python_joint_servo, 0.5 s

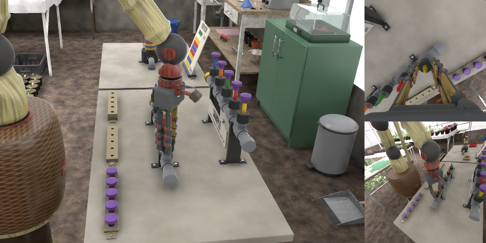R joints 10 9 35 97 0 39 -161, 534 -89 117, -1 0 -100, -49 -87 0, 35. Torso joints 249. Camera 505 -1079 697, 6 89 -46, 100 -5 4
arm.servo_j([0.178, 0.151, 0.614, 1.702, 0.007, 0.678, -2.814])
arm.gripper.move(0.035)
torso.move(0.249)

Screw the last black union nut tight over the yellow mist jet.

arm.servo_j([0.178, 0.161, 0.623, 1.700, 0.007, 0.661, -2.814])
arm.gripper.move(0.025)
